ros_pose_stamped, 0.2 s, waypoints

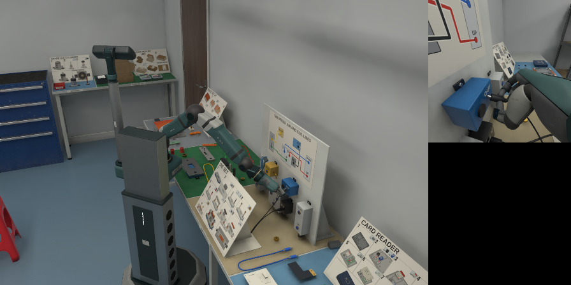R 2 -740 1047, 43 -58 -69, -76 -65 7, 1, tips 12 34 106, 19 57 107, 6 45 62. Base. Camera -1510 -1056 2063, 82 37 -44, 41 -91 0
pose: {position: {x: 0.0015, y: -0.7400, z: 1.0470}, orientation: {x: 0.841, y: -0.370, z: 0.343, w: 0.195}}
gripper: {position: 0.0015}
thumb: {thumb_x: 0.0121, thumb_y: 0.0343, thumb_z: 0.1060}
index: {index_x: 0.0185, index_y: 0.0568, index_z: 0.1072}
middle: {middle_x: 0.0064, middle_y: 0.0449, middle_z: 0.0620}
base: {forward: 0.0000, left: 0.0000, turn_left: 0.000}

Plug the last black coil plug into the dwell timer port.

pose: {position: {x: 0.0019, y: -0.7411, z: 1.0467}, orientation: {x: 0.841, y: -0.370, z: 0.342, w: 0.195}}
gripper: {position: 0.0000}
thumb: {thumb_x: 0.0161, thumb_y: 0.0513, thumb_z: 0.0970}
index: {index_x: 0.0225, index_y: 0.0378, index_z: 0.0942}
middle: {middle_x: 0.0064, middle_y: 0.0448, middle_z: 0.0621}
base: {forward: 0.0001, left: 0.0000, turn_left: 0.000}
